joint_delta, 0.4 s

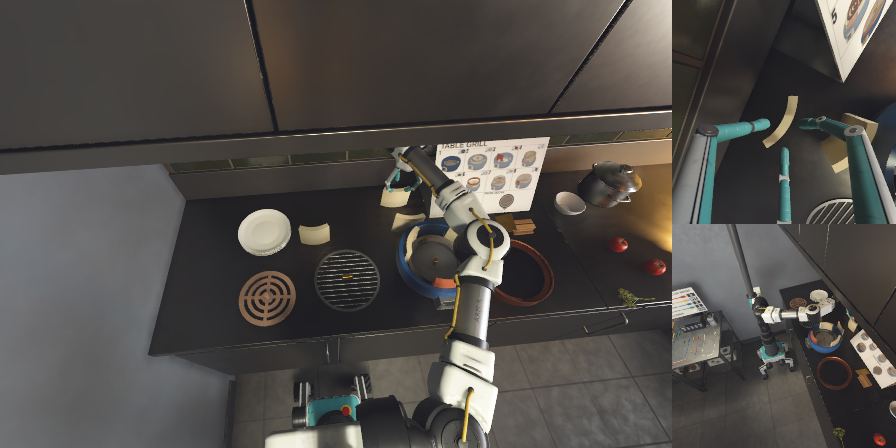R joints 101 31 -92 57 90 -89 -151, 781 -319 1031, 14 -2 -99, -99 6 -14, 49, tips 0 -31 199, 26 15 199, -26 15 199. Torso joints 338. Base. Head -6 56. Camera 89 -15 1851, 55 -5 -83, -10 -100 0

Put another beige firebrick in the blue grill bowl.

R477512480520499538509487t500503500i496498500m502498500 B500500500 E500500
